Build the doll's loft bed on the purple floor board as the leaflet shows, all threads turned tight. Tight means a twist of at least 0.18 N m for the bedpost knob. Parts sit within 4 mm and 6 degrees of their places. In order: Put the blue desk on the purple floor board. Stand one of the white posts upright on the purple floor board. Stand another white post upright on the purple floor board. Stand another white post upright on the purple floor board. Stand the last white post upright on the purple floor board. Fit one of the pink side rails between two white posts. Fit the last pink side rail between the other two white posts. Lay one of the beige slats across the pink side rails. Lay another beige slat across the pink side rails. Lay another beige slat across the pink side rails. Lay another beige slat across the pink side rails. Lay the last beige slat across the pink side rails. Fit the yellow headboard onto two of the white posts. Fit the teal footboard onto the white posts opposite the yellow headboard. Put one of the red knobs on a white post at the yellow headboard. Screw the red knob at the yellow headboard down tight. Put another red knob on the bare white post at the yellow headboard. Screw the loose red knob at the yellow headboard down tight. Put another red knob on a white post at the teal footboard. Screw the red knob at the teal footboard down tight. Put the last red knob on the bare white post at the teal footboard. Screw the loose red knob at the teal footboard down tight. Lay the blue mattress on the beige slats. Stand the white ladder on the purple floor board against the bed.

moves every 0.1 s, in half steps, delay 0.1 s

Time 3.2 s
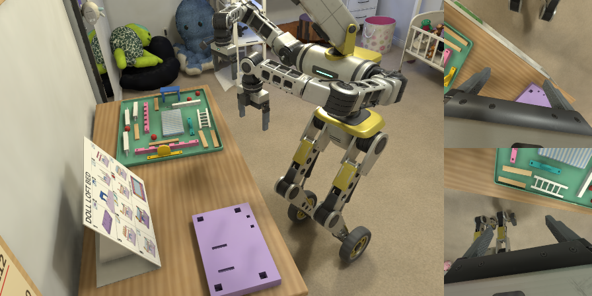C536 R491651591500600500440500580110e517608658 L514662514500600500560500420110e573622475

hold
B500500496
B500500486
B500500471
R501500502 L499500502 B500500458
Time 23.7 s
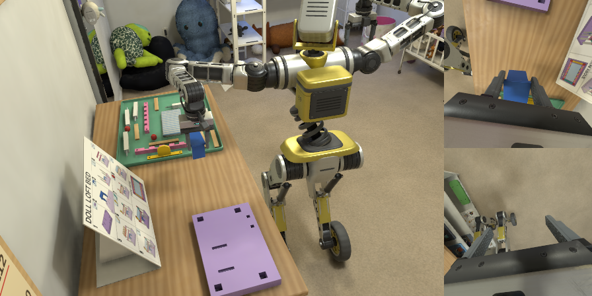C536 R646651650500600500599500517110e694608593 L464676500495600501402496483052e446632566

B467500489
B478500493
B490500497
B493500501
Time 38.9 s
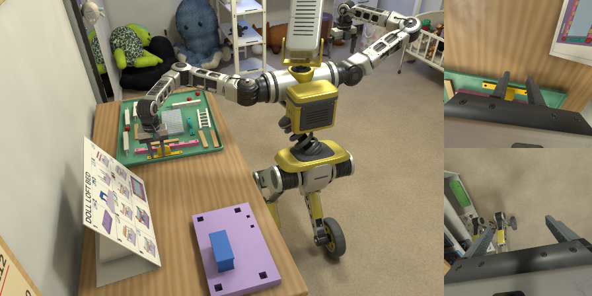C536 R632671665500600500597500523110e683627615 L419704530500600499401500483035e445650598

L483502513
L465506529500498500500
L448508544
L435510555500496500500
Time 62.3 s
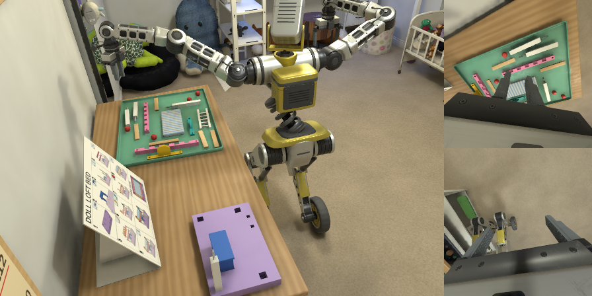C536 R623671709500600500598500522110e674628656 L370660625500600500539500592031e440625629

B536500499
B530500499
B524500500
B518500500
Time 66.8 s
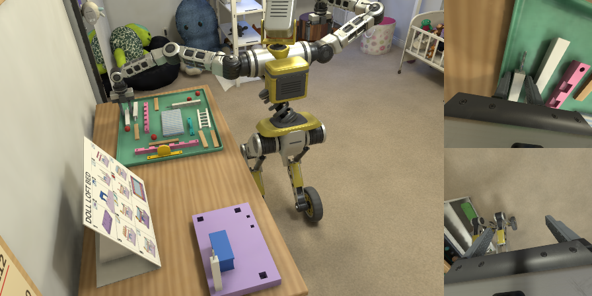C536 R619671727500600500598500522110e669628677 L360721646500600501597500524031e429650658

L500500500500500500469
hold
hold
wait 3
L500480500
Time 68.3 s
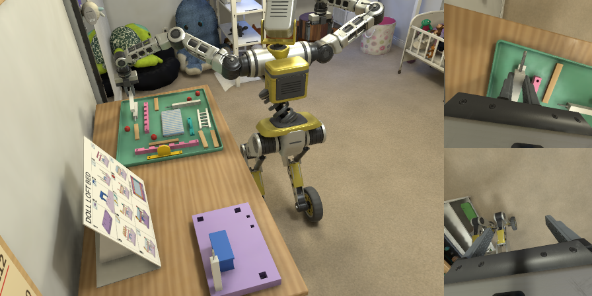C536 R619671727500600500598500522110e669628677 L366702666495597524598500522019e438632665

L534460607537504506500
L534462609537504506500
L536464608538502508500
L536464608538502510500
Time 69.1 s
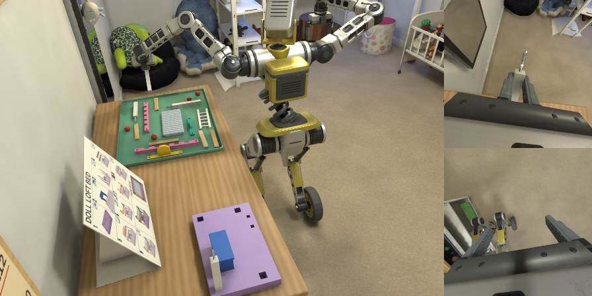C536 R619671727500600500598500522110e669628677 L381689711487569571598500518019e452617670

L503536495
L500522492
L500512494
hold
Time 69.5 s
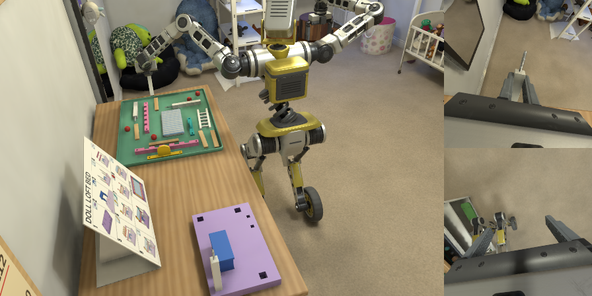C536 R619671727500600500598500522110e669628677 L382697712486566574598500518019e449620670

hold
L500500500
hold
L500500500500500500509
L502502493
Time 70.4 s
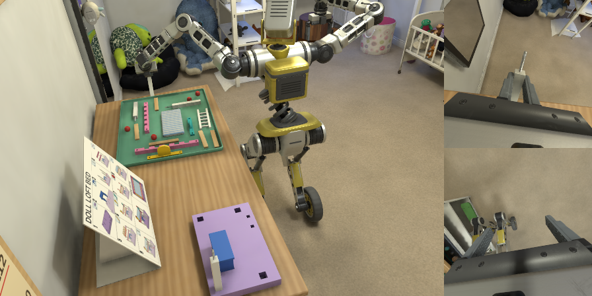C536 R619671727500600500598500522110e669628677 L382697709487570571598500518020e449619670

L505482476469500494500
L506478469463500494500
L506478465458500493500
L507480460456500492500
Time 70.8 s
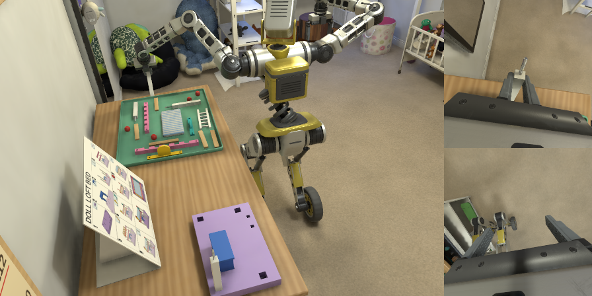C536 R619671727500600500598500522110e669628677 L383694704490583555598500518020e455619675

L507482458458500492500
L507486458458500492500
L508488458458500492500
L508492464463500494500
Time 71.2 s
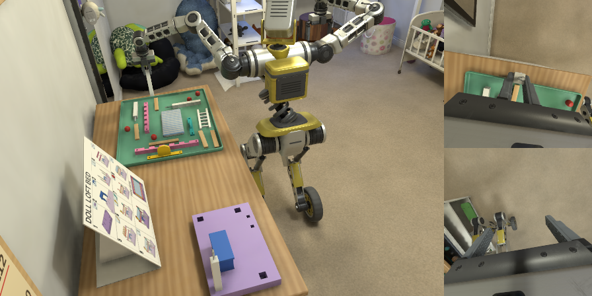C536 R619671727500600500598500522110e669628677 L385689694496598521598500518020e458622681

L506494471472500496500
L504496478480500495500
L502498485487500498500
hold
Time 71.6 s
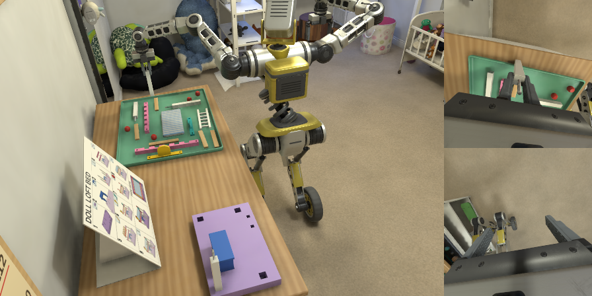C536 R619671727500600500598500522110e669628677 L386688688500600502598500518020e458626684

L499500498498500499500
hold
L500500500
L500496500500500500490
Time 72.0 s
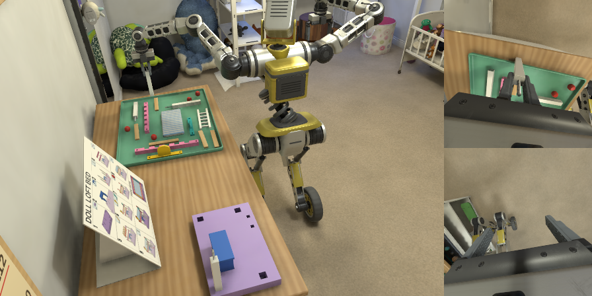C536 R619671727500600500598500522110e669628677 L386688687500600500598500518020e458627684

L502480499
L503462497500496500500
L512456484501480502500
L523464470501464502500
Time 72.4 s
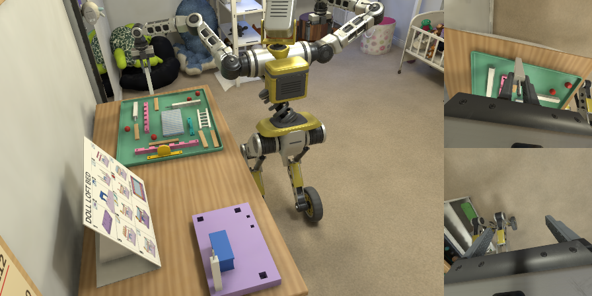C536 R619671727500600500598500522110e669628677 L386684687500600500598500520019e458625683

L533478457502448499500
L540492446502436499500
L543498441502430499500e538484510
L543498441502430499500
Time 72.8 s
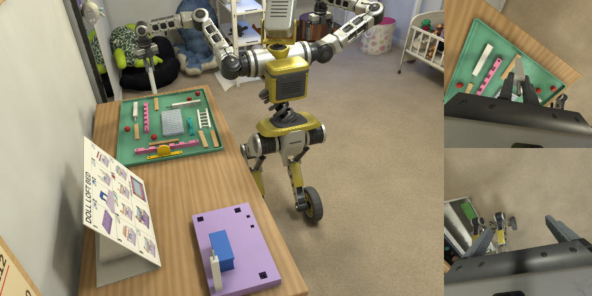C536 R619671727500600500598500522110e669628677 L394679676499600501580500560019e465621685

L543498441502432499500
L543498441500432500500
L543498441500432500500
L542498444502430499500
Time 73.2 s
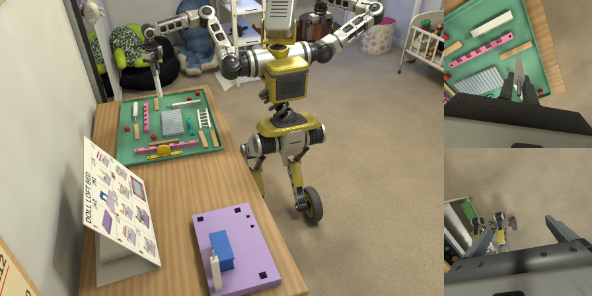C536 R619671727500600500598500522110e669628677 L404678663498600502538499592019e472619687

L541498442503430497500
L543498441503432497500
L544498443501432498500
L544498443501432498500
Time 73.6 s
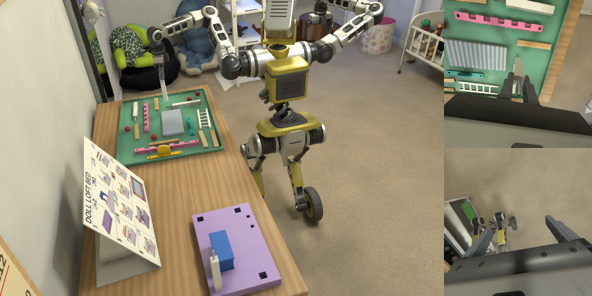C536 R619671727500600500598500522110e669628677 L414678651497600504486496599019e475620689

L543498441504432499500
L543498441504432499500
L541498442503432497500
L541498442503432497500e479500492
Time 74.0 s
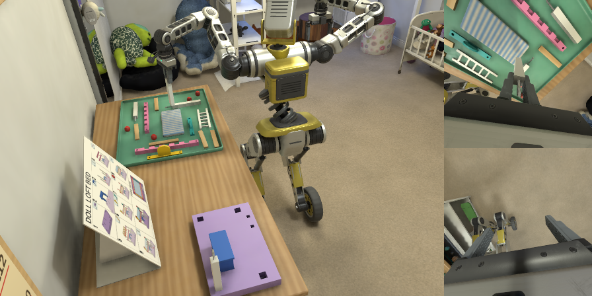C536 R619671727500600500598500522110e669628677 L423677638496600505438494578019e474621689

L539498441503430497500e474500489
L534498440503430497500
L526500438503432497500
L516498435505432496500
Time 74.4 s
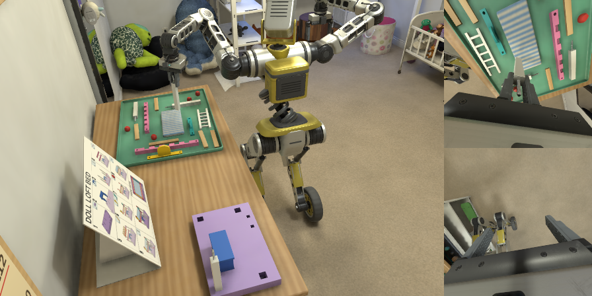C536 R619671727500600500598500522110e669628677 L431677625495600505406493535019e468621687

L518498432505432496500
L521498429505432496500
L527498428505432496500
L533500428505432496500
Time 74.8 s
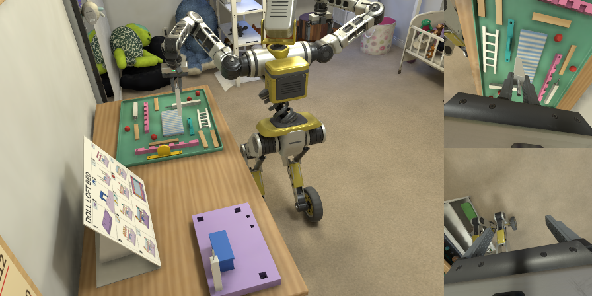C536 R619671727500600500598500522110e669628677 L436676609494600507402495482019e455622678

L542502429505432494500
L546502430505432494500
L549500433505432494500
L555500438505432496500
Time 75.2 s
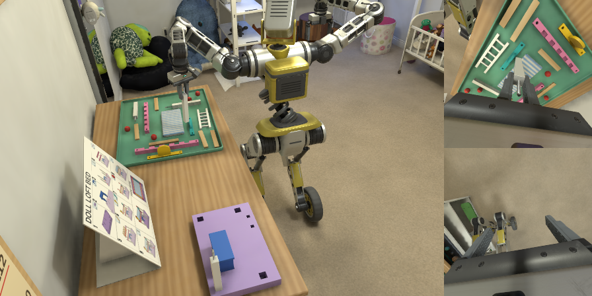C536 R619671727500600500598500522110e669628677 L445676594493599508424500435019e443622663

L559502445505432496500
L561502451505432494500
L560500457507432494500
L560500462507434494500
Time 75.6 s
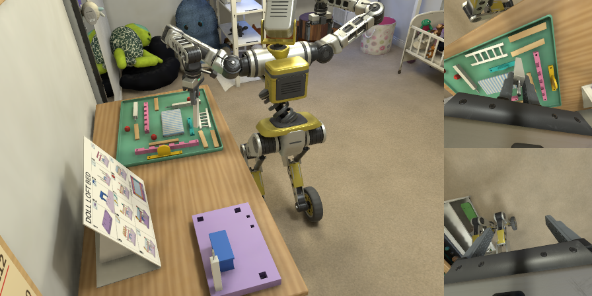C536 R619671727500600500598500522110e669628677 L458677582492599508468505406019e434625646

L553502468507440494500
L545502474505448494500
L533500478503458497500e499504452
L522500481503470497500e508488471
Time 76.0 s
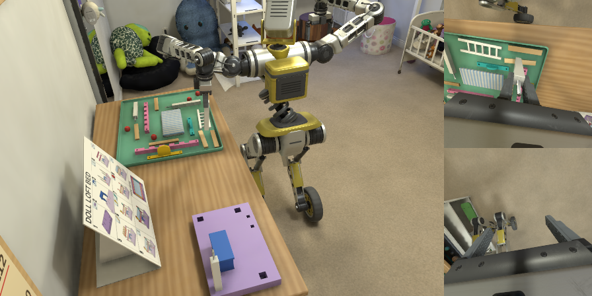C536 R619671727500600500598500522110e669628677 L468677576492599509507510401019e430629629

L511500488501484498500e509486487
hold
hold
hold
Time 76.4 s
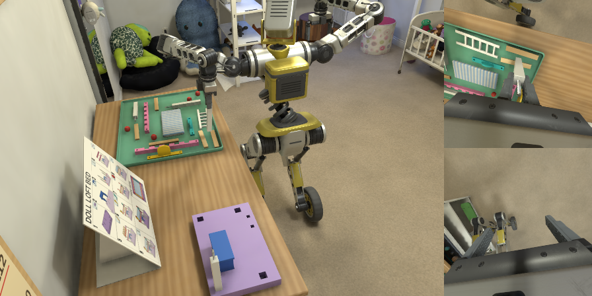C536 R619671727500600500598500522110e669628677 L471677573492599509522511403019e431627625

B498500500
B494500500
B488500500
B482500500
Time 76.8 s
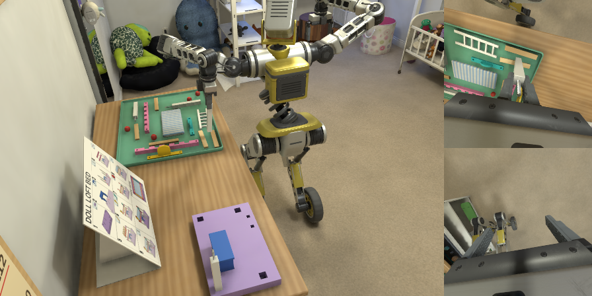C536 R620671726500600500598500522110e670628676 L472677572492599509521511403019e431627624

B476500500
B470500501
B464500501
B459500501
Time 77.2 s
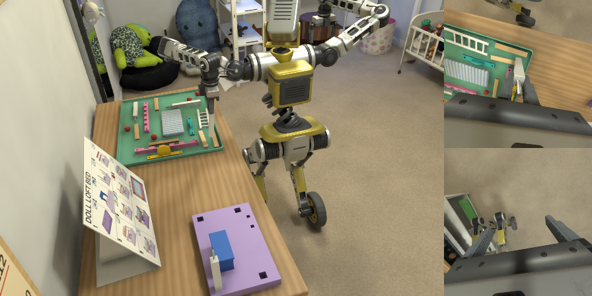C536 R622671715500600500598500522110e672628666 L474677560492599509522511403019e434627614

B455500500
B450500500
B445500501
B441500501
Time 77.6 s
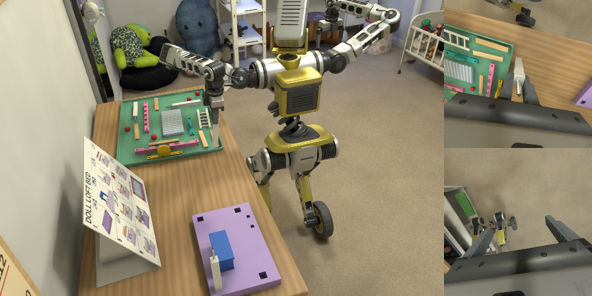C536 R627671694500600500597500522110e676628647 L479677540492599509522511403019e438627594

B438500501
B436500501
B433500501
B431500501
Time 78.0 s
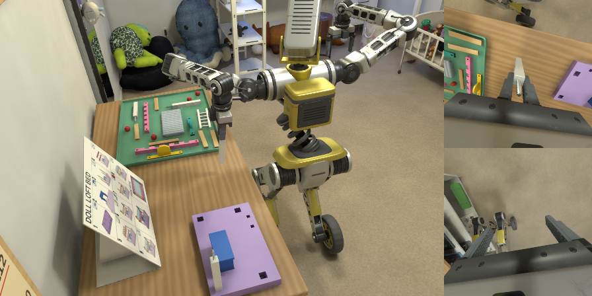C536 R632671671500600500597500523110e682628621 L485677516492599509522511403019e444627567

B429500501
B428500501
B428500501
B428500501
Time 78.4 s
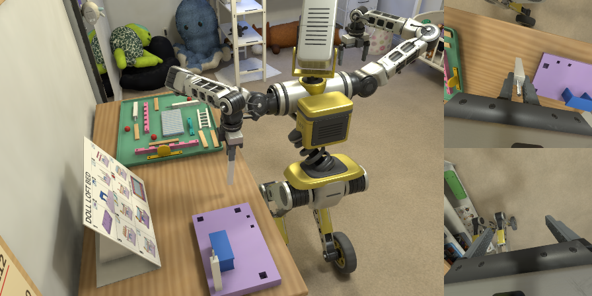C536 R639671637500600500597500523110e689628590 L493677481492599509522511403019e451627536

B429500501
B430500501
B432500501
B434500501
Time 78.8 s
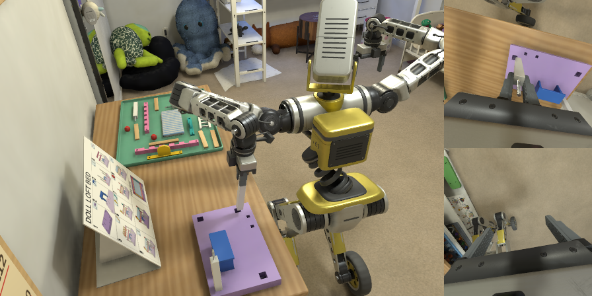C536 R646671606500600500597500523110e696628560 L500677450492599509523511403019e459627505

B437500500
B440500500
B443500501
B447500501
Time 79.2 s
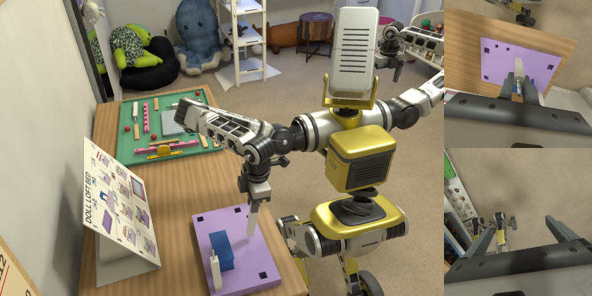C536 R653671579500600500597500523110e703628533 L507677424492599509523511403019e465627477

B452500501
L501500502 B457500501
B462500500
B467500500
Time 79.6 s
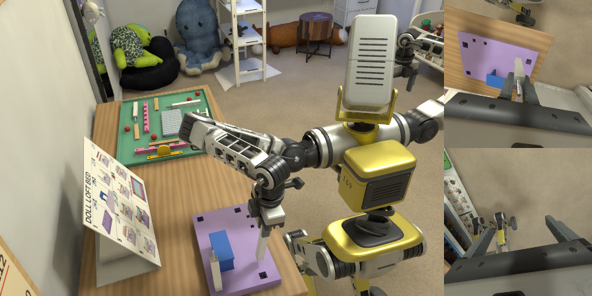C536 R657671559500600500597500524110e708628512 L512677403491599509523511403019e470627456

B473500500
B479500501
B485500500
B491500500
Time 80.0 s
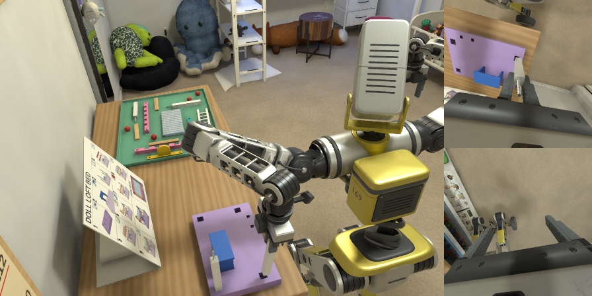C536 R660671549500600500597500524110e711628500 L515677392491599509523511403019e473627444

hold
hold
hold
hold
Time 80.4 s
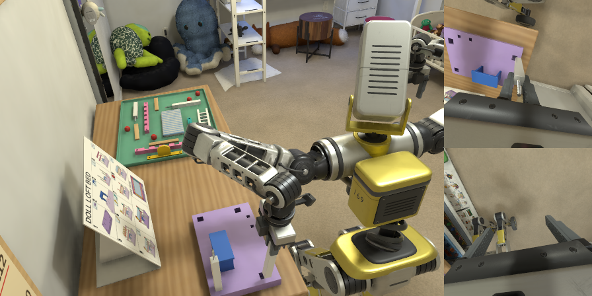C536 R660671547500600500597500524110e711628498 L515677391492599509523511403019e474627442

L499502502
L494508514
L489514526
L492512521
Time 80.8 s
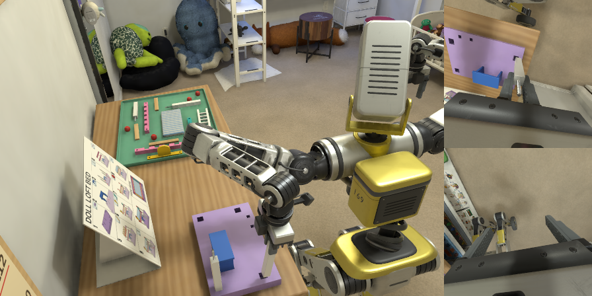C536 R660671547500600500597500524110e711628498 L514678393492599509523511403019e473628443

L497508509
hold
L500502500500502500500
L500500500
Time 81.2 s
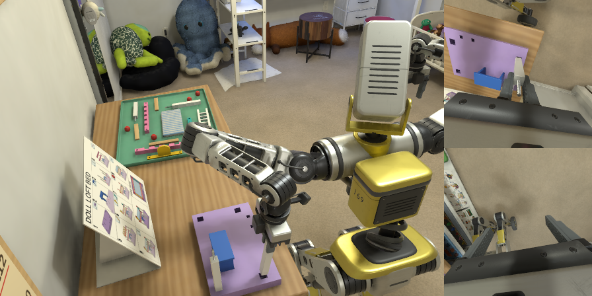C536 R660671547500600500597500524110e711628498 L513680395492599509523511403019e472629446

hold
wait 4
L501500502
hold
hold
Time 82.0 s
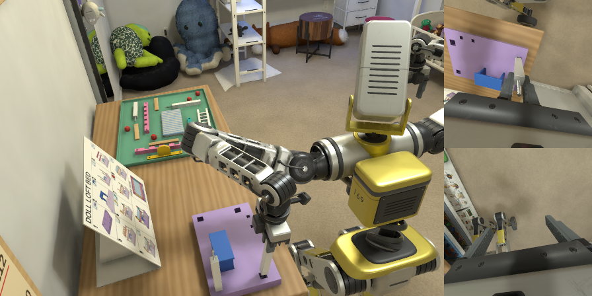C536 R660671547500600500597500524110e711628498 L513680395492599509522511403019e472629446

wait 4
L499506498501500502500
L498514499499500504500
L498514499
L498510501
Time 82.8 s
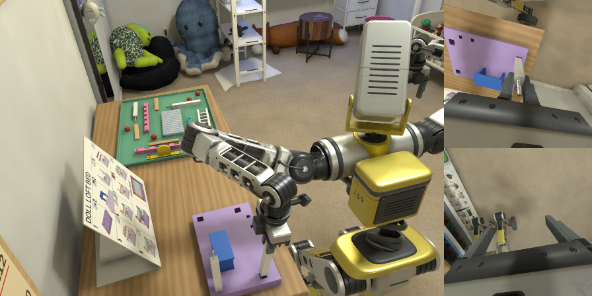C536 R660671547500600500597500524110e711628498 L513681395490599509522511403019e473629446

L500510500
L502510499
L506506498
L509504495
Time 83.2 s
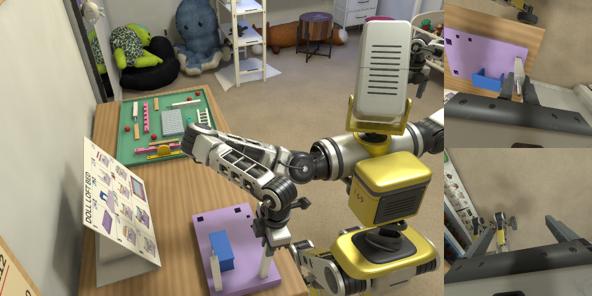C536 R660671547500600500597500524110e711628498 L513683395490599509522511403019e472630446

L503504497499498496500
L496504501495498491500
L483506511489500483500e496508572
L472506517484500475500e505502603
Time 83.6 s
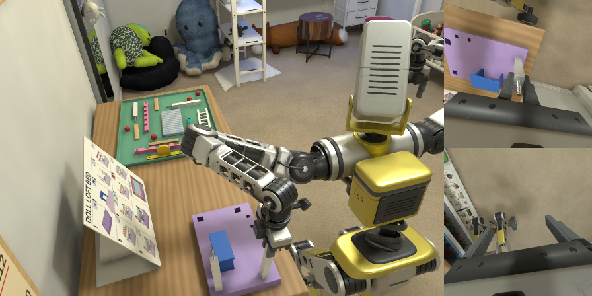C536 R660671547500600500597500524110e711628498 L513684395491599508523510403019e472630446

L479502513489500483500e507500575
hold
L500500500
hold
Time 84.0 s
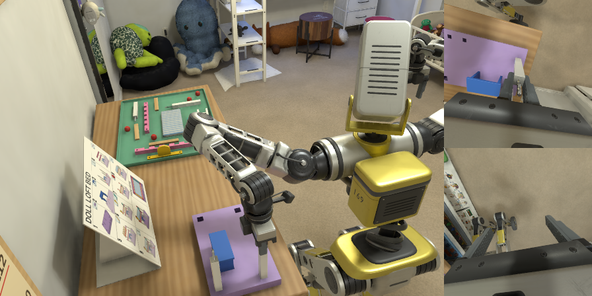C536 R660671547500600500597500524110e711628498 L509685397503600501524500403019e473631461

L498502501
L498512501
L499520502
L498518501
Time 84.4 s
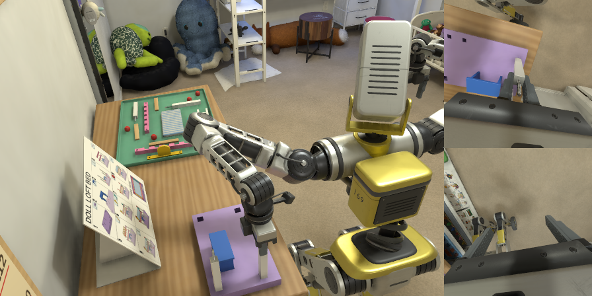C536 R660671547500600500597500524110e711628498 L509686398503600501524500403019e473631460

L498512501
hold
hold
L498504501500500500516
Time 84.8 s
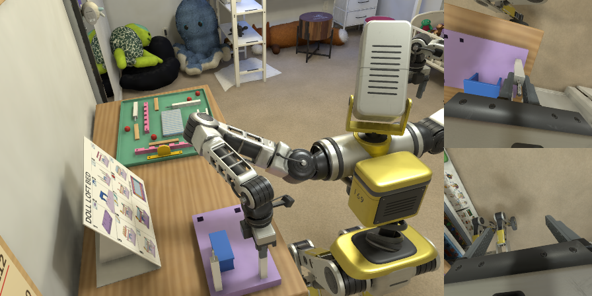C536 R660671547500600500597500524110e711628498 L509689398503600501523500403019e473631461

hold
hold
hold
L500496500
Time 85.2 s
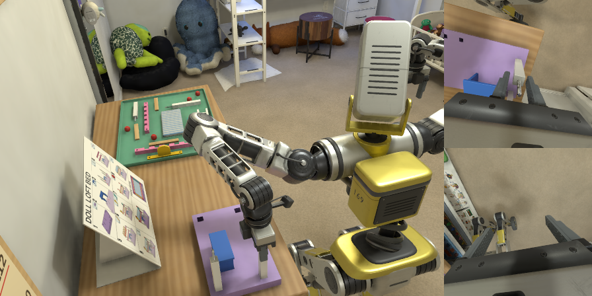C536 R660671547500600500597500524110e711628498 L509689398504600501523500403035e473631461

L500478500
L500456500
L498434501
L491422505500506500500
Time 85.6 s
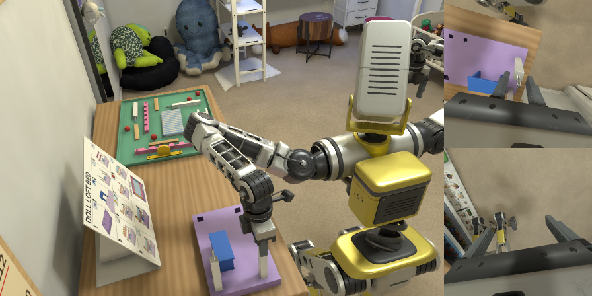C536 R660671547500600500597500524110e711628498 L509684398503600501524500403035e473631461

L469438530501528502500
L442466557502548501500
L421496571502558501500
L413518574502560501500
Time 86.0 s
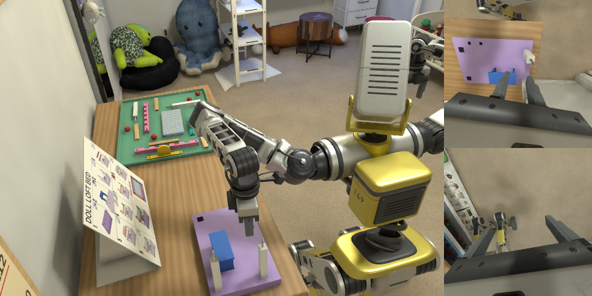C536 R660671547500600500597500524110e711628498 L500671406503600500499500400035e477628471

L418528583502560501500
L425528593501556502500
L436526602501554502500
L446524608502554501500
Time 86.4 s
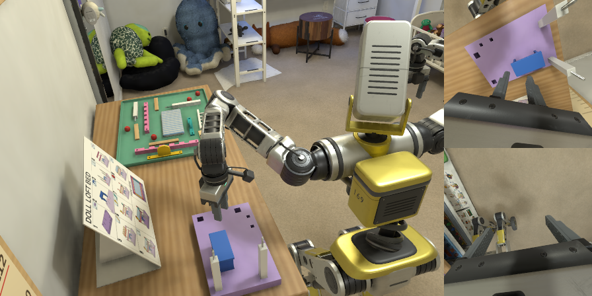C536 R660671547500600500597500524110e711628498 L482677425503600500456501410035e488632493

L460526612502554501500
L472528617502554501500e589522568
L483528618503558503500
L493528617503562503500
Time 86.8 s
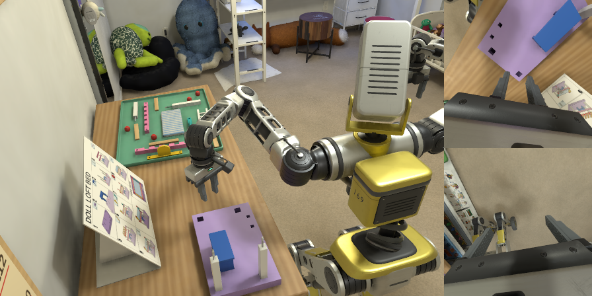C536 R660671547500600500597500524110e711628498 L474683450503600500423502436035e505638511

L504532613502566501500
L507532610502568501500
L496532607502570501500
L479532606502570501500
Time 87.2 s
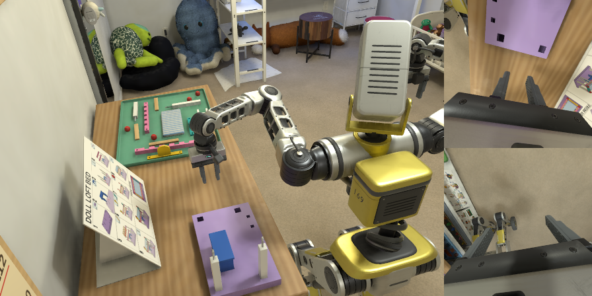C536 R660671547500600500597500524110e711628498 L475690475502600499402501482035e526645520

L465532606502568501500
L457532609502566501500
L455532609502566501500
L453530610502566501500
